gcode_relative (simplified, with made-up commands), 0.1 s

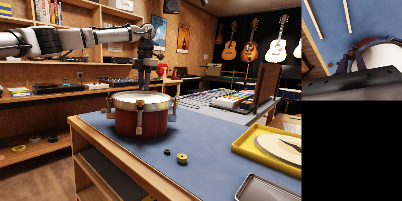R 882 83 151, 0 0 -100, 3 -100 0, 24. Base. Camera 394 -431 263, 70 67 -24, 70 -71 5

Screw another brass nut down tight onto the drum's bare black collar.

G91 G1 X0.0 Y0.0 Z0.0 A0.0 B0.0 C0.0 S35.0
